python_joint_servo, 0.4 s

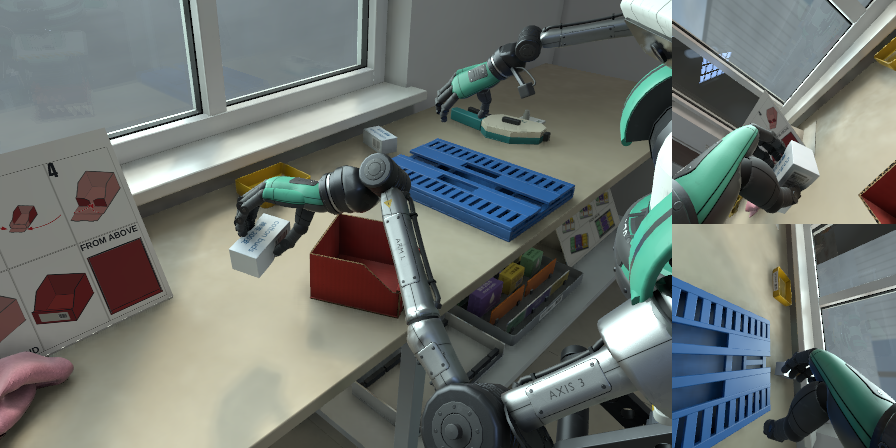R joints 48 116 -51 109 93 -31 -27, 449 -571 951, 16 -47 -87, 92 39 -4, 71, tips 15 4 124, 21 90 125, 4 90 125, -12 90 122, -27 92 108. L joints 50 13 -41 105 -13 -82 32, 627 62 947, 47 22 -86, -88 11 -45, 44, tips 15 -16 125, 20 -75 125, 4 -75 126, -12 -70 122, -28 -71 110. Torso joints 201. Base. Camera 248 711 1410, 32 -80 -51, -93 -37 0
right.servo_j([0.829, 2.031, -0.883, 1.905, 1.629, -0.543, -0.465])
right.gripper.move(0.071)
right.move_thumb(0.015, 0.004, 0.124)
right.move_index(0.021, 0.090, 0.125)
right.move_middle(0.004, 0.090, 0.125)
right.move_ring(-0.012, 0.090, 0.122)
right.move_little(-0.027, 0.092, 0.108)
left.servo_j([0.869, 0.221, -0.716, 1.841, -0.219, -1.434, 0.551])
left.gripper.move(0.044)
left.move_thumb(0.015, -0.016, 0.125)
left.move_index(0.020, -0.075, 0.125)
left.move_middle(0.004, -0.075, 0.126)
left.move_ring(-0.012, -0.070, 0.122)
left.move_little(-0.028, -0.071, 0.110)
torso.move(0.201)
base.move(0.000, 0.000, 0.000)

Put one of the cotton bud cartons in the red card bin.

right.servo_j([0.830, 2.032, -0.884, 1.905, 1.630, -0.542, -0.466])
left.servo_j([0.926, 0.188, -0.890, 1.891, -0.247, -1.576, 0.673])
left.gripper.move(0.029)
left.move_thumb(0.015, -0.022, 0.124)
left.move_index(0.020, -0.072, 0.125)
left.move_middle(0.004, -0.073, 0.125)
left.move_ring(-0.012, -0.069, 0.122)
